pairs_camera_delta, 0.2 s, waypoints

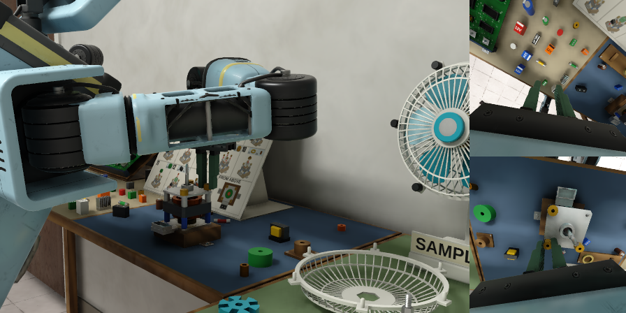R -57 55 1155, -1 99 17, -89 -9 45, 15. L -382 -45 1419, -2 99 17, 88 9 -46, 29. Base. Camera 371, 1 -99 -17

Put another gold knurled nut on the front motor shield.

R: position x=-1 y=+1 z=+0 rotation rx=-0.3 ry=+28.0 rz=+4.8 grip=-15 | L: position x=+0 y=+0 z=+0 | base forward=+0 left=+0 turn_left=+0.0
